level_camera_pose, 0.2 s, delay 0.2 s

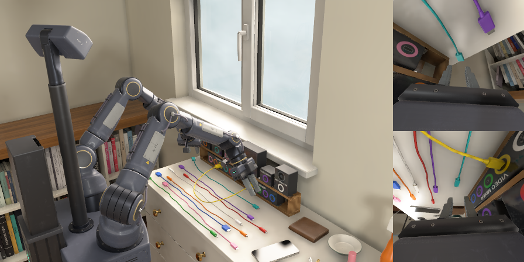R 196 852 1399, 42 83 -36, 64 1 77, 27. L -50 872 1828, 13 84 53, -97 0 24, 32. Base. Camera 927, -2 39 92, 100 4 0
R549713600542583464564501577027 L488718707513584553403500524032 B500500500

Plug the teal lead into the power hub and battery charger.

R549718600542583465564500577027
